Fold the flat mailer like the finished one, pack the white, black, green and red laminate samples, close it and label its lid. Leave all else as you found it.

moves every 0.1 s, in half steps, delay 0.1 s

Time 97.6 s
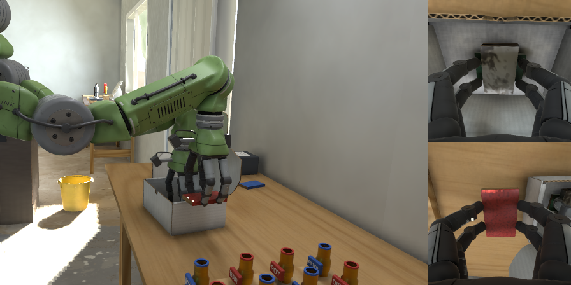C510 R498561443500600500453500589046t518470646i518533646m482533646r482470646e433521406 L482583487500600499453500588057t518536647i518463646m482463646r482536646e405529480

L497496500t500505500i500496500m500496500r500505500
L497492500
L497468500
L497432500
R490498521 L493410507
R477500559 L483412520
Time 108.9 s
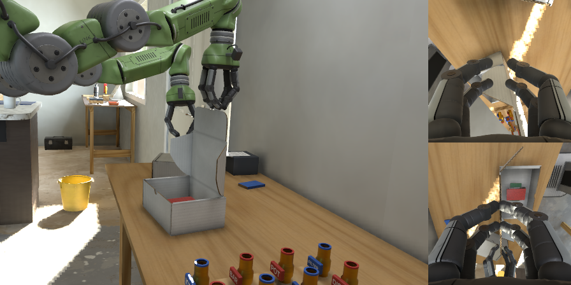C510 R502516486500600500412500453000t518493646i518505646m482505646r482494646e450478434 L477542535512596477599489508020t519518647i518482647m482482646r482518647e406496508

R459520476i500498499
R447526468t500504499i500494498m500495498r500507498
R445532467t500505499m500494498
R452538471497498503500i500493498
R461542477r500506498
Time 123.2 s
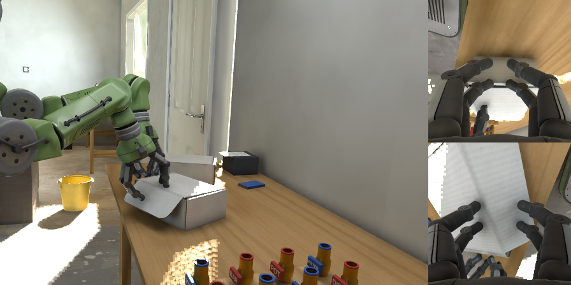C510 R462571481534592518418539458053t519465646i518534646m482536647r482464646e409531402 L453570514520596482568500573020t518518647i518482647m482483646r482518646e376524487

Ri500501500m500501500 L499512499
L501500499501502501500
Rr500501501 L506488500501504501500r500500502
L511488497501504501500m500497502r500500501
L514496492m500499501
L507514490m500500499r500500499
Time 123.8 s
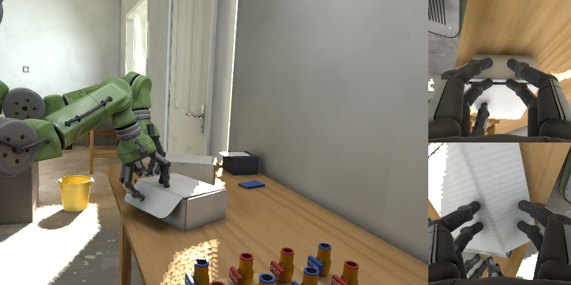C510 R462571481534592518418538458055t519464646i518535647m482537646r482464645e409531402 L455568514519596482570500572020t518518647i518482647m482481648r482518648e378523488

R499508499497498503500t500506500i500493500m500498500r500507501 L501524496m500501499
R501498496496484504500t500513498i500483497m500488498r500517498 L499524499m500501499
R503484494494468506500t500520496i500473493m500476495r500529494 Lr500499500
R504476493494458506500t500521494i500471490m500471492r500534490 L500522500m500502500
R506468494494456508500t500493502i500510503m500504502r500493502 Lm500503501
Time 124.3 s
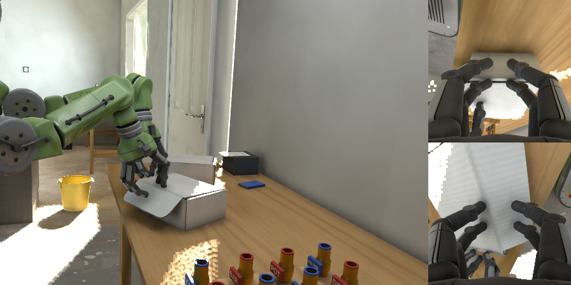C510 R462568480529593520424536445019t519480644i518515642m482521644r482483643e410530401 L456569513520596481570499571020t518518647i518482647m482480646r482518646e378524488

R513456499484470518500t500484504i500521506m500516504r500478505e535478544 Le499504499
R518452504477488522500t500480505r500477506 Lr500500501
R515470507484498515500t500487502r500488502
R507492504493502507500t500497500r500496500 Lm500503502
Rt500502500r500499500 Lr500500502
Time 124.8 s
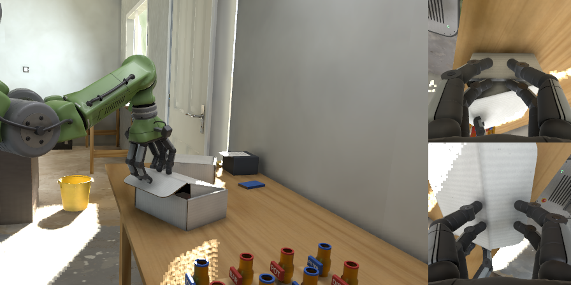C510 R464560480513598513432519430050t519465647i518531647m482531646r482468647e417524410 L456569513520596481570499571020t518518647i518482647m482480646r482518646e378524488

Lm500504502
Rt500502500 L501500499500500500500m500504502
hold
Rr500501500
Lm500502500
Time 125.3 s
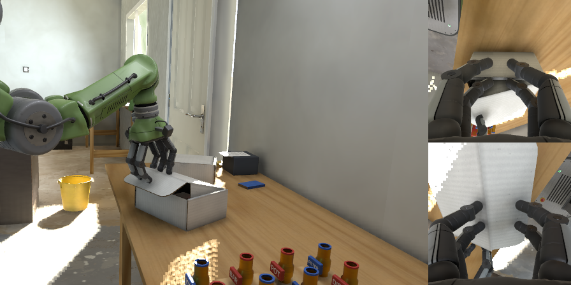C510 R464560480513598513431518430048t519468647i518531647m482532646r482467647e417524410 L456569513521596480570500571020t518518647i518482647m482483648r482518647e378524488

hold
R497498497 Lm500500499r500500499
R507480501490500510500 L494510497503500503500
R520452506474498525500 L492518494504500504500m500498499
R528436512467500532500 L492520494504500504500
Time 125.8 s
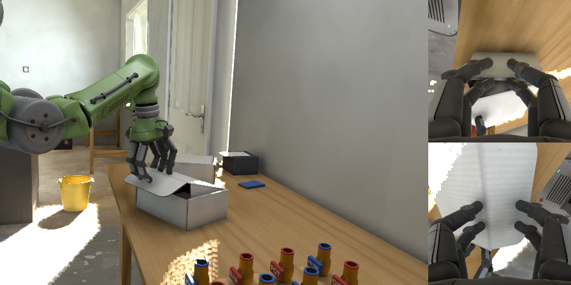C510 R465557480508599508430512429047t519468647i518532647m482532646r482468647e422517416 L456569513520596481570499571020t518518647i518482647m482486646r482518646e378524487

R527444516471500531500 Lm500496501
R521460516474500525500 Lm500495502
R518466516477500522500 Lm500495502
R515474513484500515500 Lm500494502
R508486506493500507500
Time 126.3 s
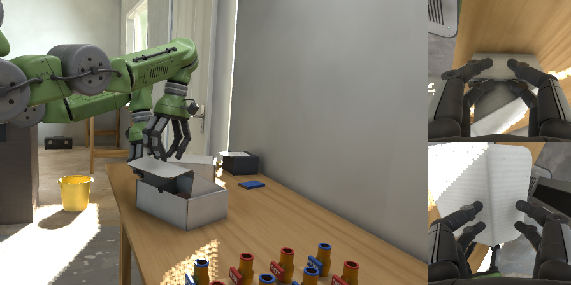C510 R471545484484597484432477431048t519468647i518532647m482532646r482468647e436493433 L456569513520596483570498571020t518518647i518482647m482485645r482519646e377524487

Lm500493503
Lm500493503r500499502
Lm500492503
R494510494507500493500
R487528484519500482500 Lm500491504
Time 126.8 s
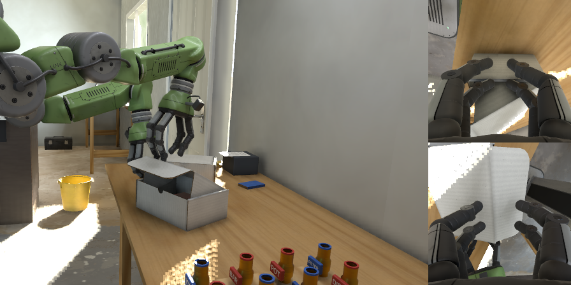C510 R471544484483597482432475431048t519468647i518532647m482532646r482468647e435494433 L456569513520596483570498571020t518518647i518482647m482485645r482518646e377524487

R479540476527500473500
R479536476534500466500 Lm500491504r500500502
R485530481537500464500 Lm500490503
R490522487537500464500 Lm500489503
R494514494536500465500 Lm500489503
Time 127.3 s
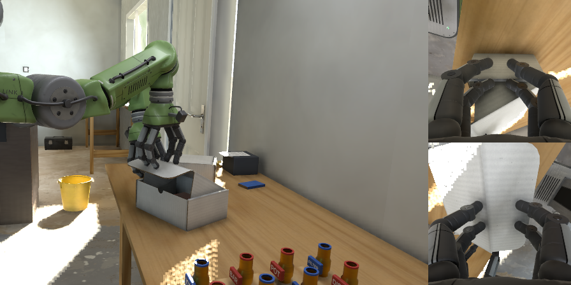C510 R468553480510599510431514429048t519468647i518532647m482532646r482468647e419520413 L455569513520596483570498571020t518518647i518482647m482484646r482518647e377524487

R499512499533500468500 Lm500489503
R501510501530500471500 Lr500500501
R506504506527500473500 Lm500489503
R510498510524500476500
R514496514519500482500
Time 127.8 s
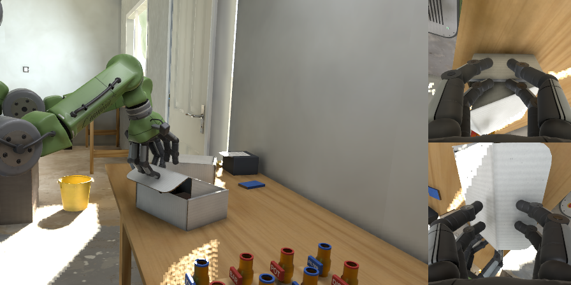C510 R469555481535587535439550438048t519468647i518532647m482532646r482468647e409533399 L456569513520596483570498571020t518518647i518482647m482483646r482517647e377524487

R518496516 Lm500488503r500501501
R524498521496500504500
R527506524484500515500 Lr500501500
R528514529476500524500 Lm500488503
R524516524474500525500
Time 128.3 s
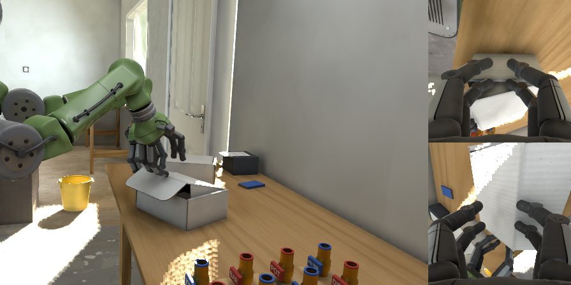C510 R474555486534588534438548438050t519468647i518534647m482533646r482468647e416530408 L455569513520596483570498571020t518518647i518482647m482483646r482518647e377524487

R515508516484500515500m500497500 Lm500487504
Ri500495499
Ri500494499m500494500
Ri500493499m500493500
R497494497t500494500i500499499m500498500r500494500 L494520494m500487504
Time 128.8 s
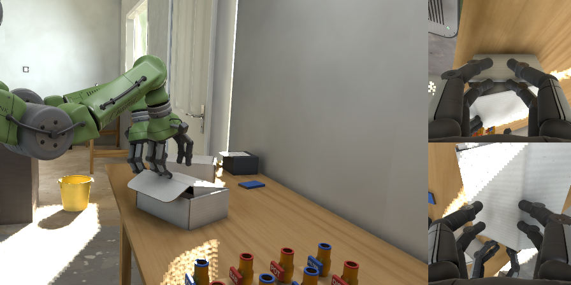C510 R476557488525594525434535433052t519468647i518536647m482536647r482468647e420526414 L455569513520596483570499572020t518518647i518482647m482483646r482518646e377524487

R489476489t500490500i500504499m500504500r500490500 L494524494r500500501
R479456484i500507500m500506500
R472440491i500507500m500507500 L493526496
R470444501497500503500
R472470508487498513500i500502500 Lr500501502
